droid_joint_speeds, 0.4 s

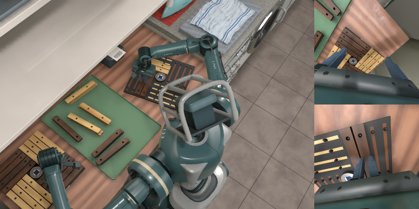R joints 95 44 -107 94 -87 77 -63, 489 -223 888, 0 0 -100, 92 38 0, 14. L joints 8 88 18 116 -81 114 -121, 319 433 1058, 0 0 -100, -53 85 0, 110. Torso joints 370. Base. Camera -206 563 2399, 31 -41 -86, -73 -68 6

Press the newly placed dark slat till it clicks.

[0.14, 0.00, 0.07, 0.11, 0.07, 0.16, 0.11, 0.88, 0.03, -0.11, 0.06, 0.02, -0.05, 0.11, 0.01, 0.00, 0.000, 0.000, 0.000, 0.000]
